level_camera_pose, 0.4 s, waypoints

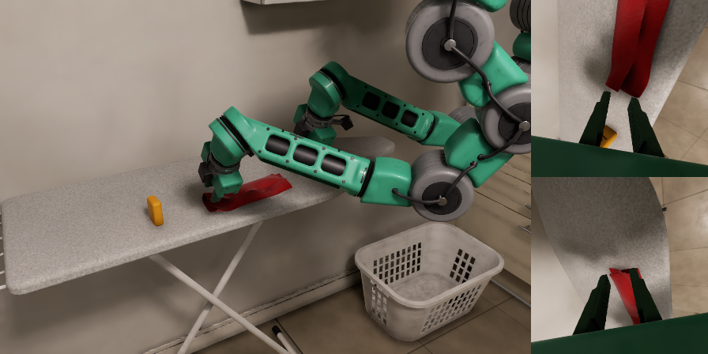R 92 493 1028, -21 90 38, 43 43 -79, 32. L -124 519 897, -27 82 50, 39 57 -72, 30. Base. Camera 1453, 0 47 88, 100 0 0
R523623507479590538543543421032 L469630474473582550539557428030 B500500500

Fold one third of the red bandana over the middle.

L466637483466569563533572439030
